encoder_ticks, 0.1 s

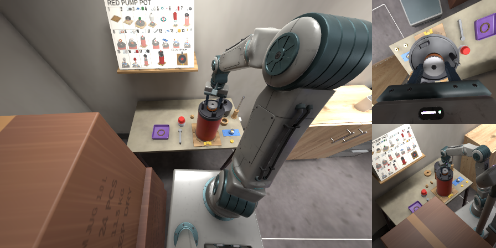R joints 17 16 24 112 -8 54 -157, 496 23 1017, -1 0 -100, 22 98 0, 55. Torso joints 511. Base. Head 2 54. Camera -4 153 1512, 58 2 -81, 4 -100 0
2245,2231,2318,3318,1959,2664,261,55,511,0,0,2048,2073,2666

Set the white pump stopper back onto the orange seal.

2244,2236,2317,3322,1956,2655,264,46,511,0,0,2048,2072,2666
